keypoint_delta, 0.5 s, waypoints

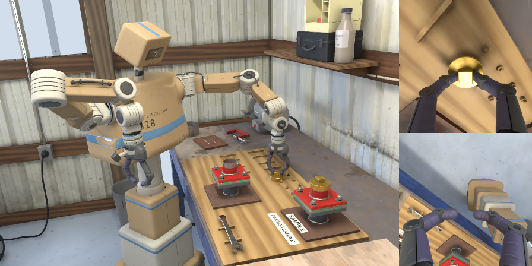R -228 498 1011, 0 100 0, -78 0 63, 24, tips 0 -21 130, 0 20 130. L 311 691 1450, 0 100 0, 89 0 -46, 19, tips 0 19 145, 0 -18 146. Base. Camera 740, -2 32 95, 100 7 0

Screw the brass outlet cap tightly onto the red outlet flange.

R500500500503500497496500503t500500500i500500500 L461440480491500510515501491t500478489i500534482 B500500500
